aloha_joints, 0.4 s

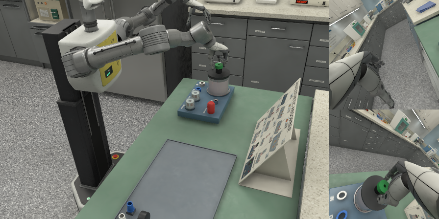R joints 109 26 -96 97 74 -47 66, 633 180 192, -1 -2 -100, 76 64 -1, 28, tips 14 20 134, 16 81 136, 7 48 76, -11 45 68. L joints -4 80 37 132 73 -100 50, 444 540 275, 0 -1 -100, -93 -36 1, 104, tips 9 10 133, 25 -112 135, 7 -113 135, -11 -113 131. Torso joints 697. Base. Camera 888 -1304 954, -29 77 -56, 95 31 -7
[-0.077, 1.389, 0.651, 2.301, 1.269, -1.745, 0.877, 1.00, 0.009, 0.010, 0.133, 0.025, -0.112, 0.135, 0.007, -0.113, 0.135, -0.011, -0.113, 0.131, 1.909, 0.451, -1.678, 1.690, 1.287, -0.819, 1.153, 0.27, 0.014, 0.020, 0.134, 0.016, 0.081, 0.136, 0.007, 0.048, 0.076, -0.011, 0.045, 0.068, 0.697, 0.000, 0.000, 0.000]

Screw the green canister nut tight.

[-0.076, 1.391, 0.649, 2.300, 1.269, -1.745, 0.877, 1.00, 0.009, 0.010, 0.133, 0.025, -0.112, 0.135, 0.007, -0.113, 0.135, -0.011, -0.113, 0.131, 1.742, 0.451, -1.406, 1.492, 1.792, -0.826, -0.008, 0.27, 0.013, 0.020, 0.134, 0.016, 0.081, 0.136, 0.007, 0.048, 0.080, -0.011, 0.043, 0.071, 0.697, 0.000, 0.000, 0.000]
